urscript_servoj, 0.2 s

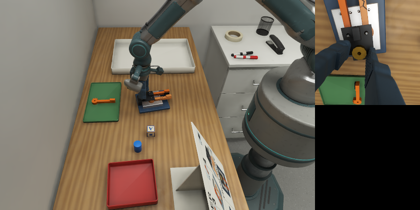R joints -17 51 90 0 39 4, 613 183 68, 0 0 -100, -24 97 0, 33. Torso joints 252. Base. Camera 282 788 736, 27 -63 -73, -91 -42 3
servoj([-0.3033, 0.8864, 1.5729, 0.0005, 0.6772, 0.0612])
rq_move(161)
set_torso([0.252])
set_base([0.000, 0.000, 0.0000])

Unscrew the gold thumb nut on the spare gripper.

servoj([-0.2988, 0.8954, 1.5498, -0.0090, 0.6834, 0.6262])
set_base([0.000, 0.000, 0.0001])
